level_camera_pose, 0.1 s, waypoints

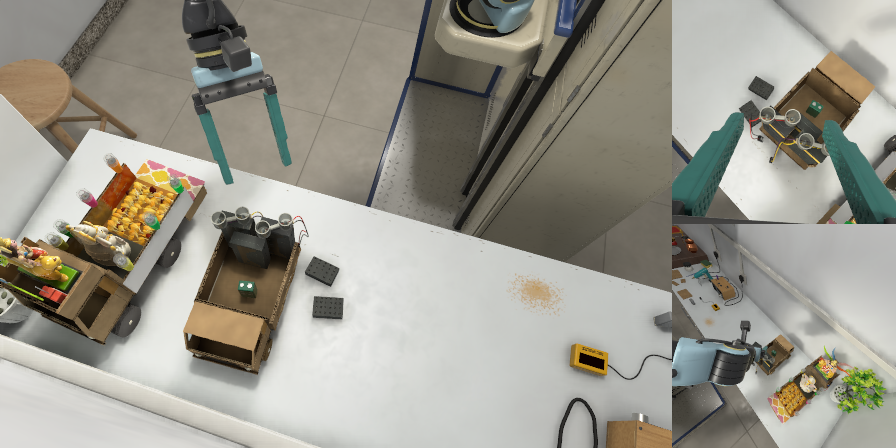R -104 525 328, 20 80 -57, -92 -4 -39, 71. Camera 816, 1 91 42, 100 -1 0
R474631332520580443408496461071

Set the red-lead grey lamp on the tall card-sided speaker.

R473626334520579443408495461071
